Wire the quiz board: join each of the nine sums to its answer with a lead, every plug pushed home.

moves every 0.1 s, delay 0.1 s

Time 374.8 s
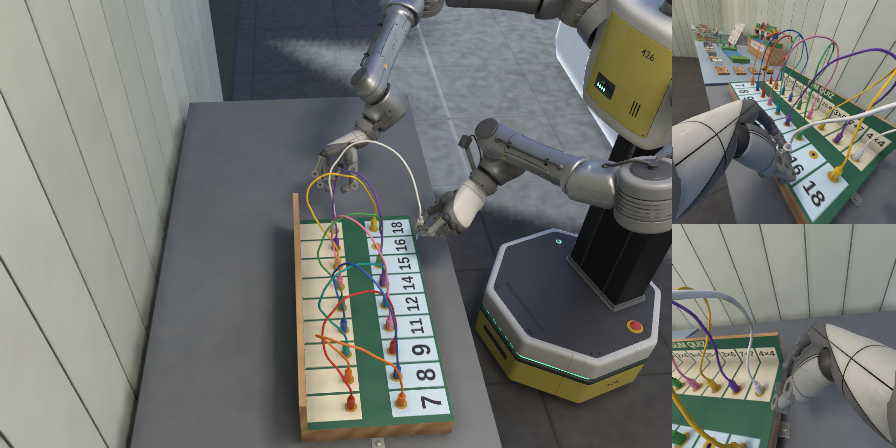C545 R500738514497571430400500504010t517532622i518570623m507547578r489545569e559666622 L542739485431571514520500598001t518462622i519438624m507452568r489453561e626672439

R498499512500495500500 L473500498t501490497
R499500509r500500501 L480500498t501490497
R501500506500499500500 L486500498500500501500
R502500504500499500500 L491499499t501492497i502508497m500499499
L495499499t500495498i501505498
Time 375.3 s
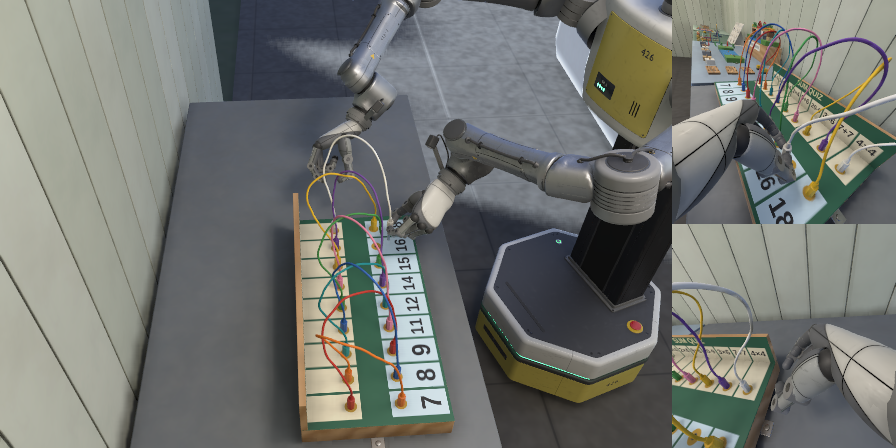C545 R499738520501571429400500498011t516531622i518570623m507547580r489543571e559664625 L529740484431571514520500598001t518462622i519438624m507452568r489453561e623674444

L498499499i501504498m500500501
Lt500496498r500501501
L500499500m500501502
hold
hold
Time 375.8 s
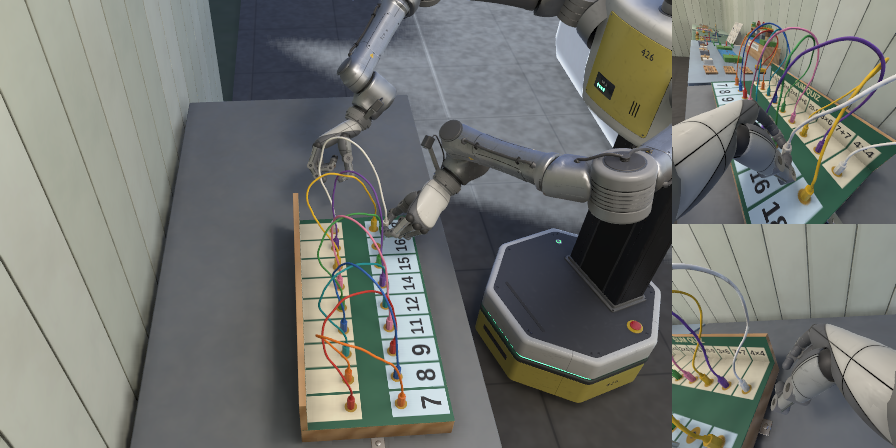C545 R499738520502571429400500498011t516531622i518570623m507547580r489543572e559664625 L528740484431571514520500598002t518463622i519437624m507452569r489454561e622674444

hold
hold
hold
R503500499 L502499499
hold
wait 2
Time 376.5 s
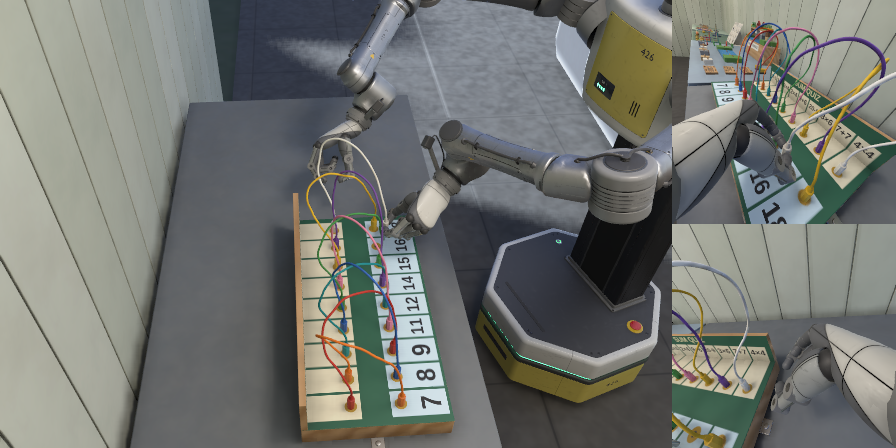C545 R499738520502571429400500498011t516531622i518570623m507547580r489543572e559664625 L528740484431571514520500598002t518463622i519438624m507452570r489454562e622674444

L498501499500500499500t501495499i501505498r500500501
L496503499500500498500
L495503499499500498500r500499500
L495503499499500498500r500500499
L495503499499500498500
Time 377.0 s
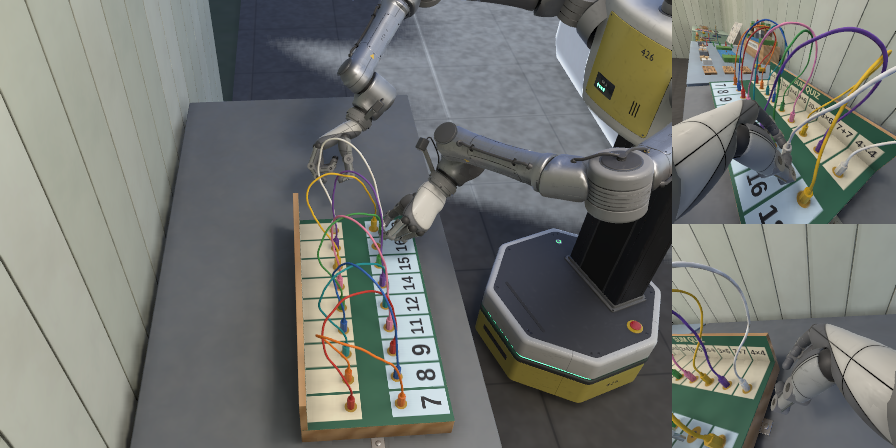C545 R499738520502571429400500498011t516531622i518570623m507547580r489543572e559664625 L525742483433573513520500598001t518463622i519438624m507452570r489454562e621675445

L496503499500500498500
L498502499
L500502499
L501503499
L502504500
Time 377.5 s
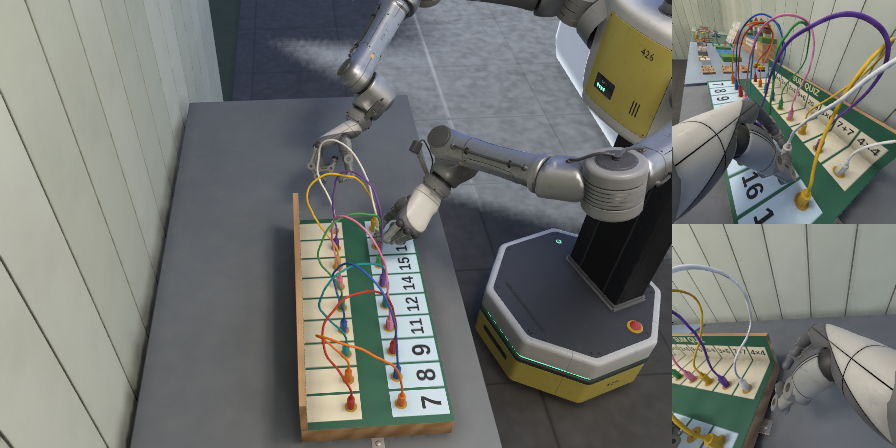C545 R499738520502571429400500498011t516531622i518570623m507547580r489543572e559664625 L524744483434574513520500598001t518463622i519438624m507452570r489454561e620676446

L502504500
L501504500
hold
R502499500 L501500500
hold
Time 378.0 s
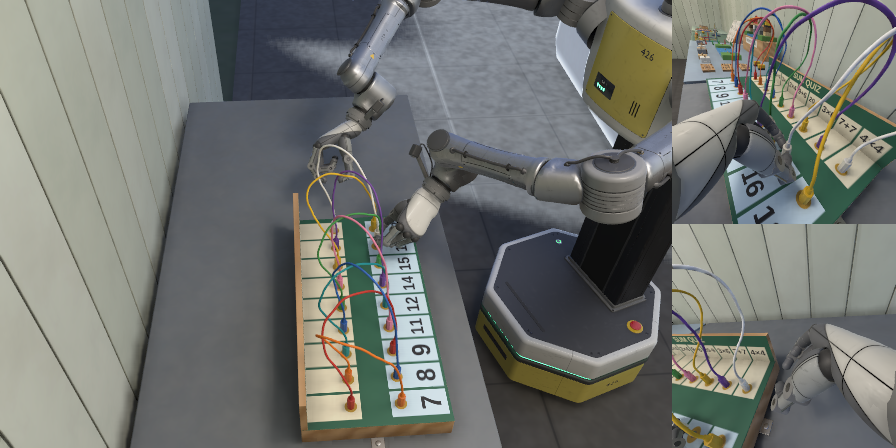C545 R499738520502571429400500498011t516531622i518570623m507547580r489543572e559664625 L524746483434574513520500598002t518463622i519437624m507452570r489454561e620677447

hold
hold
hold
hold
hold
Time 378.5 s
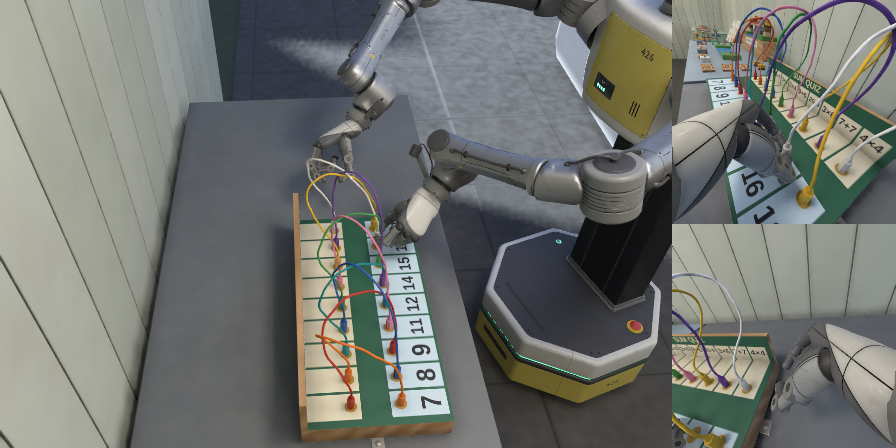C545 R499738520502571429400500498011t516531622i518570623m507547580r489543572e559664625 L524746483434574513520500598002t518463622i519437624m507452570r489454561e620677447

hold
hold
L501502500t501493497i500506497m500500499
L501504500t501490497i501509496
L501504499r500499499
L501503499m500499499
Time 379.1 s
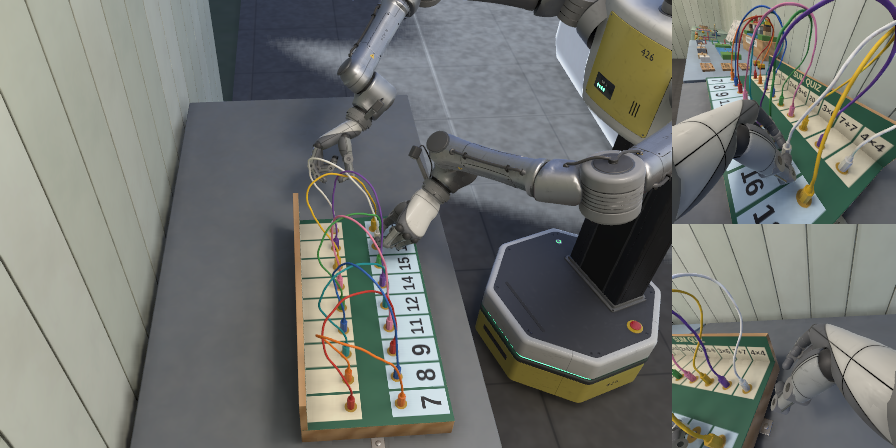C545 R499738520502571429400500498011t516531622i518570623m507547580r489543572e559664625 L524747483434574513520500598001t518462622i519438624m507452569r489454561e620678447

L501503500t502488496i502511495
L501504501t502486494i503513493
L500503500t502484493i503515492
L500502499t502482492i503517491
L501501498t503480492i503519490
